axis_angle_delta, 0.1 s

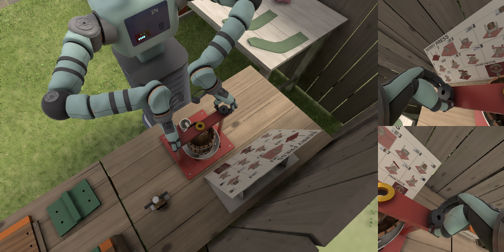R 512 -175 264, -1 0 -100, 96 -29 -1, 35, tips 12 16 104, 18 64 105, 3 63 105. L 513 55 265, 1 -1 -100, -77 -64 0, 35, tips 12 -15 105, 18 -62 106, 3 -62 106. Base. Camera 789 -261 966, -38 21 -90, 57 82 -5

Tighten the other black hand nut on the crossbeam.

right position: 0.0 0.0 0.0; rotation: 0.00 0.00 1.00 23.2; gripper: 4.0; thumb: 0.0 -0.4 0.0; index: 0.0 0.4 0.0; middle: 0.0 0.4 0.0
left position: -0.1 0.0 0.0; rotation: 0.46 0.44 -0.77 0.6; gripper: 1.9; thumb: 0.1 -0.8 -0.2; index: 0.0 0.8 -0.2; middle: 0.0 0.4 -0.2
base: 0.0 0.0 0.0
